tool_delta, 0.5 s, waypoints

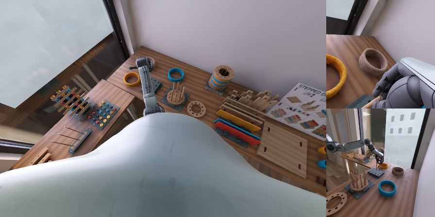R -132 747 688, 0 100 2, 9 -2 100, 4, tips 19 44 149, 31 68 150, 8 68 150, -13 48 80. Base. Head 5 64. Camera 1712, 0 90 44, 100 0 0

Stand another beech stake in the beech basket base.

R500500490500500500496t500503500i500499500m500499499r500500498 B500500500
